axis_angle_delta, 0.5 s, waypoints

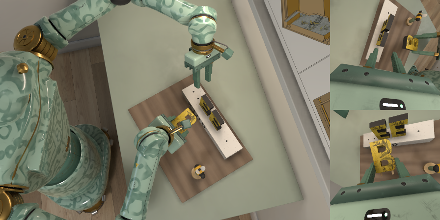R 574 49 138, 35 49 -80, 69 -71 -14, 53. L 645 192 190, 9 -45 -89, -72 -64 25, 38. Base. Camera 568 -231 1090, -4 33 -94, 100 6 -2

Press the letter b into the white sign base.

right position: -0.9 9.3 4.0; rotation: 0.97 -0.25 0.07 20.8; gripper: 4.3
left position: -1.8 3.4 3.6; rotation: -0.31 0.85 0.42 20.5
